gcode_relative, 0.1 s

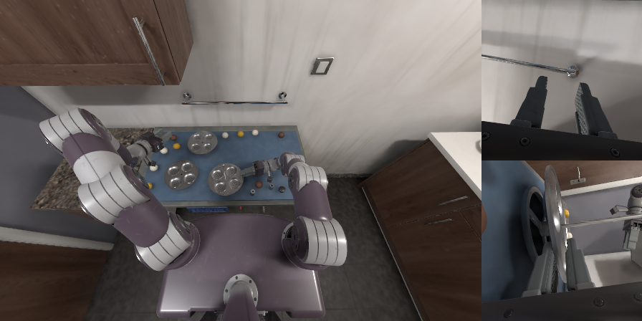R 433 -5 931, -27 96 -8, -3 7 100, 16. L 540 369 1144, 89 -30 -34, 32 95 1, 38. Base. Head 0 57. Camera 13 2 1729, 54 0 -84, 0 -100 0

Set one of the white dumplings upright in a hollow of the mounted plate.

T1 G91 G1 X10.0 Y-14.9 Z10.6 A0.0 B-0.1 C-1.0 S15.7
T2 G91 G1 X-2.3 Y8.3 Z-7.4 A3.8 B-1.0 C3.3 S41.3
